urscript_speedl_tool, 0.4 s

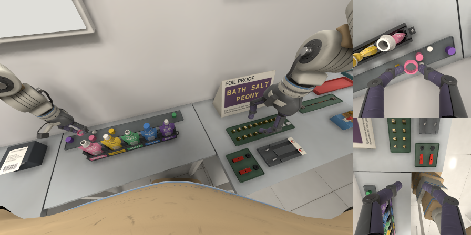R 278 343 219, 1 100 0, 26 0 -96, 41, tips 0 -29 146, 0 28 147. L -455 489 261, -2 100 5, -100 -2 7, 27, tips 0 20 146, 0 -24 146. Base. Head 0 55. Camera 644, 0 82 57, 100 0 0

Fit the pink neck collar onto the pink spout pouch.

speedl(in_tool([0.002, 0.000, 0.001, 0.00, 0.00, 0.00]), a=5) # right
rq_move(173) # right
set_thumb([0.000, 0.000, 0.000]) # right
set_index([0.000, 0.000, 0.000]) # right
speedl(in_tool([0.066, -0.094, -0.078, 0.00, 0.00, 0.00]), a=5) # left
rq_move(229) # left
set_thumb([0.000, 0.000, 0.000]) # left
set_index([0.000, 0.000, 0.000]) # left
set_base([0.000, 0.000, 0.000])
set_head([0.00, 0.00])
